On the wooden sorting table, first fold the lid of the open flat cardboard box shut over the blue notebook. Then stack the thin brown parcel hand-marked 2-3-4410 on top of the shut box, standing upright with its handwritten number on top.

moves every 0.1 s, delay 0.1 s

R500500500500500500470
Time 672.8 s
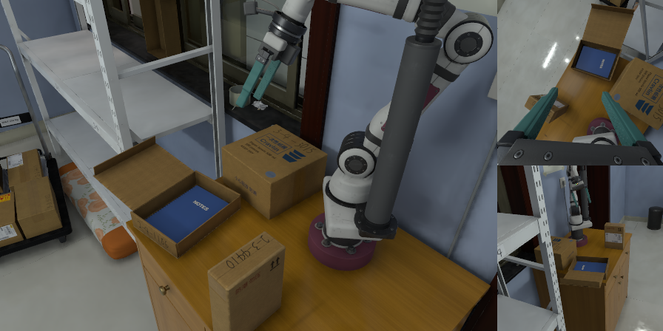C536 R495591433456590494539525589080

R493504502498499500500
R481510506494497499500
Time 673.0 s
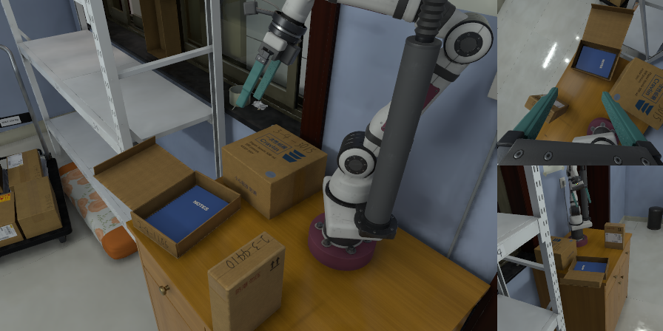C536 R495591433456590494539525589073

R469515511491496499500
R460517516488496500500
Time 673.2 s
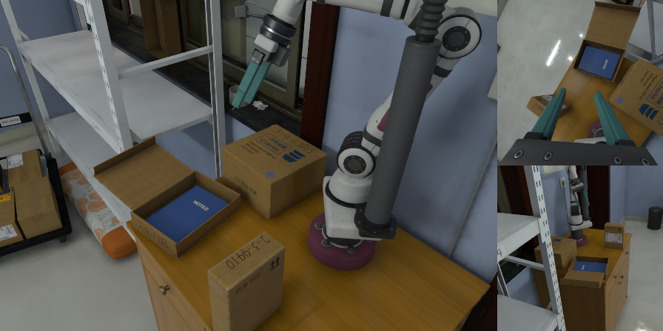C536 R487594435458590486536531588050

R455516521487497501500
R454515526487498503500
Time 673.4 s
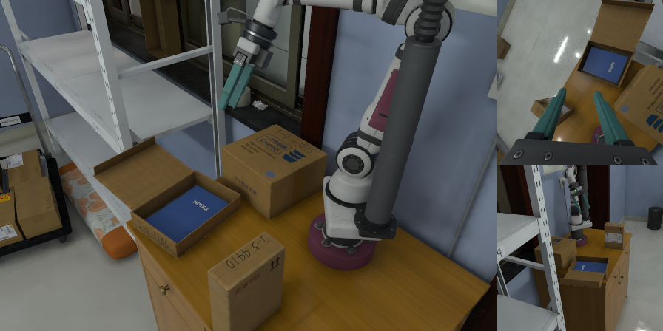C536 R478598439459588476534540585050

R455515531488499505500
R458516535489500506500
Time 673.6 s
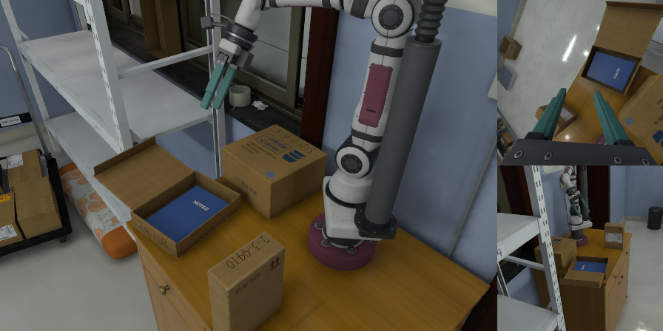C536 R468601445457584467532548582050

R463517538491502507500
R466519541492503507500
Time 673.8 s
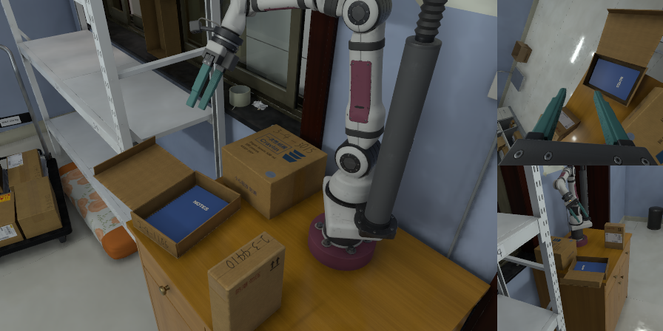C536 R460605453454580461530556577050

R469521543492503507500
R472523544493503507500
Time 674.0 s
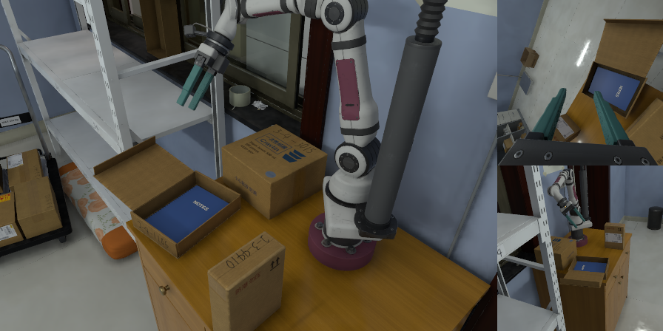C536 R455608460451576457529560574050

R476526544494504508500
R478528544494505508500
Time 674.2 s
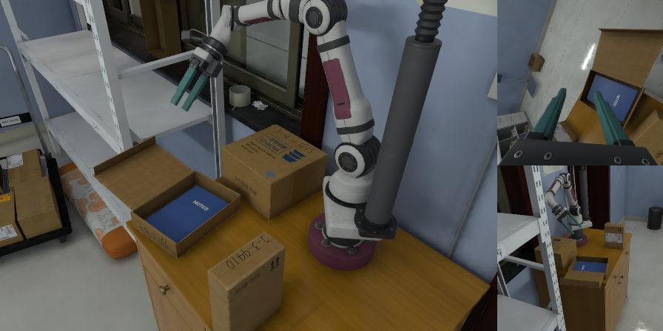C536 R448615471446570454527567569050

R480531544495505507500
R483534543496505507500
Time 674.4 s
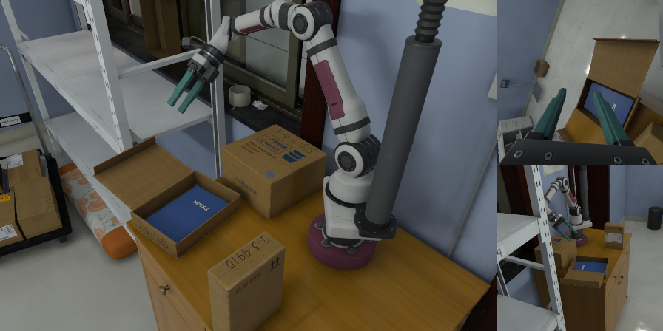C536 R444621481441565452526571565050

R485537540496506507500
R485539539497506507500
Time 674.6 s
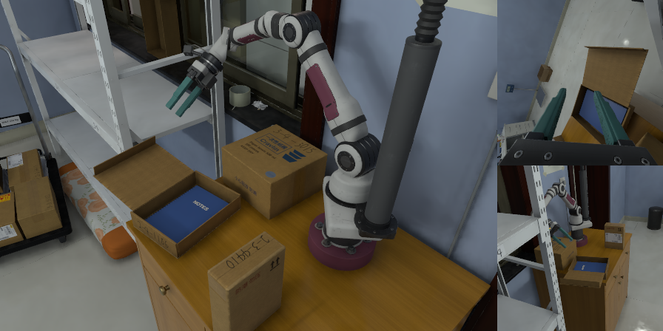C536 R441629489436560452524575562050

R486541537497507507500
R487543535497507507500
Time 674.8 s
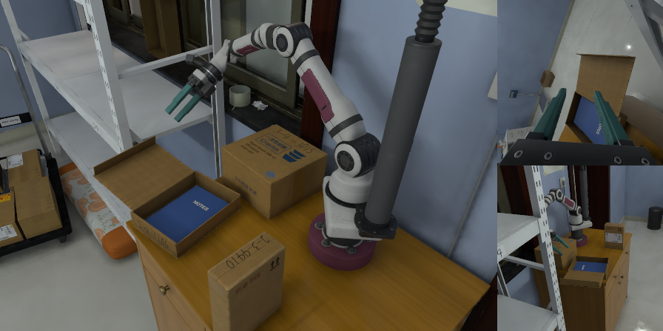C536 R438635495433557453523577560050

R487544532498506506500
R488543529499506506500
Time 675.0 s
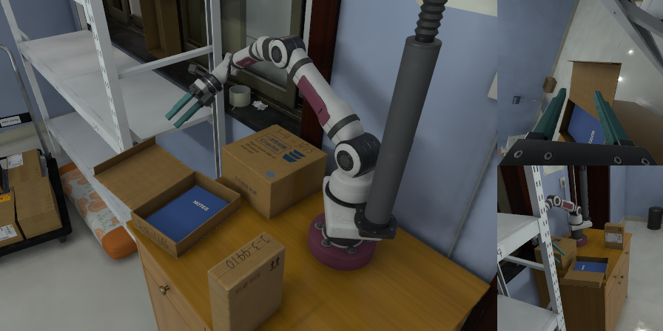C536 R436645502428552454522580556050

R490538523499506505500
R492530517499505503500
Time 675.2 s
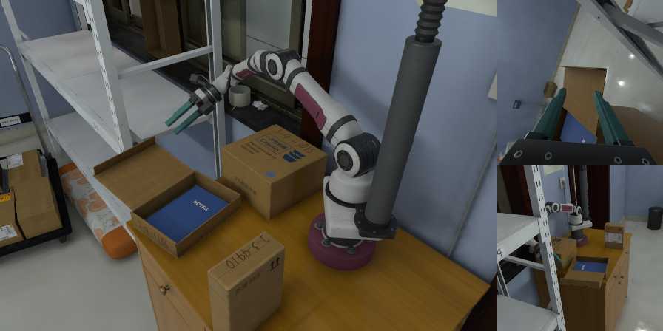C536 R433656509424548456521581554050

R495518511500504502500
hold
